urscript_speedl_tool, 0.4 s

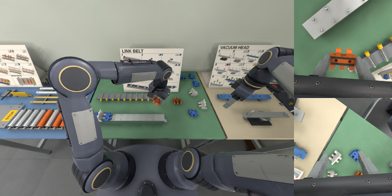R 408 398 276, 0 100 -1, -80 0 -60, 67. L 64 496 354, 0 100 0, -77 0 63, 55. Base. Head 0 53. Camera 590, 0 80 60, 100 0 0

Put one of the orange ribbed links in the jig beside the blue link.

speedl(in_tool([0.000, 0.000, 0.000, 0.00, 0.00, 0.00]), a=5) # right
rq_move(101) # right
speedl(in_tool([0.164, 0.110, -0.011, 0.02, 0.00, -1.62]), a=5) # left
rq_move(153) # left
set_base([0.000, 0.000, 0.000])
set_head([0.00, 0.00])
